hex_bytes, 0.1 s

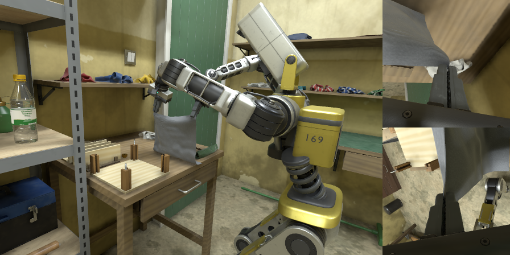R 20 156 947, -34 81 -47, 47 58 66, 2. L -167 158 1072, -24 89 39, -85 -39 36, 2. Base. Camera 1182, 1 22 98, 100 -6 0

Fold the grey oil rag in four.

8007E585A7ED80680AFFF84F7FD8238148037FFFFF800800800
